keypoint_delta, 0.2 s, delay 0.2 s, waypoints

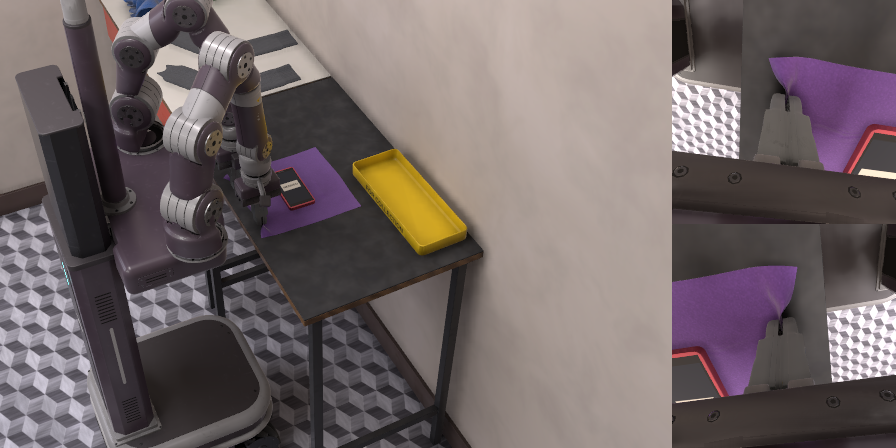R -172 1523 1590, 0 100 1, -90 1 -44, 2. L -237 1523 1715, 0 100 0, 90 0 43, 2. Base. Camera 2336, 0 70 72, 100 0 0

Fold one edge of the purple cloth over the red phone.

R531460510502500502494500498 L530460510504500502496500498 B500500500
